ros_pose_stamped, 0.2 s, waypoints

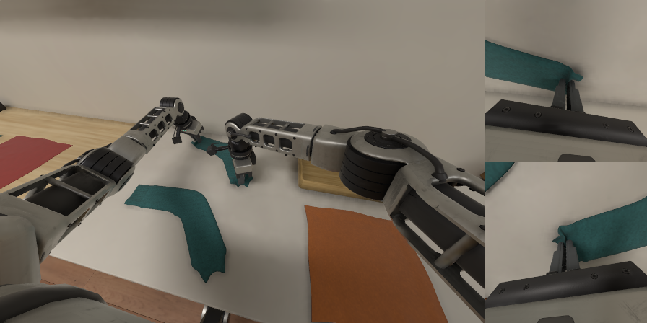R 473 110 14, 0 0 -100, 90 43 0, 4. L 653 354 17, 41 -7 -91, 17 99 0, 5. Base. Camera 119 19 449, 70 17 -69, 23 -97 0
right_pose: {position: {x: 0.4726, y: 0.1096, z: 0.0142}, orientation: {x: 0.533, y: 0.846, z: -0.001, w: 0.001}}
right_gripper: {position: 0.0039}
left_pose: {position: {x: 0.6528, y: 0.3540, z: 0.0173}, orientation: {x: 0.083, y: 0.974, z: -0.017, w: 0.210}}
left_gripper: {position: 0.0049}
base: {forward: 0.0000, left: 0.0000, turn_left: 0.000}

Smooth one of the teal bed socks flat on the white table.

right_pose: {position: {x: 0.4753, y: 0.1113, z: 0.0232}, orientation: {x: 0.533, y: 0.846, z: -0.001, w: -0.001}}
right_gripper: {position: 0.0062}
left_pose: {position: {x: 0.6514, y: 0.3516, z: 0.0253}, orientation: {x: 0.079, y: 0.976, z: -0.018, w: 0.202}}
left_gripper: {position: 0.0066}
base: {forward: -0.0001, left: 0.0000, turn_left: 0.000}
